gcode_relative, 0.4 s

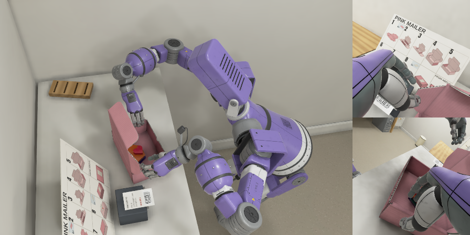R 498 -161 97, -3 9 -100, -21 97 10, 44, tips 15 17 124, 21 77 125, 4 76 125, -13 77 122. L 496 161 221, 53 -56 -63, -71 -70 3, 25, tips 15 -27 124, 21 -66 126, 4 -67 125, -12 -66 121. Base. Camera 566 1080 1559, -12 -64 -76, -98 18 1

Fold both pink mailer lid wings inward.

T1 G91 G1 X0.3 Y0.6 Z-36.2 A-1.1 B-0.7 C2.2 S44.4
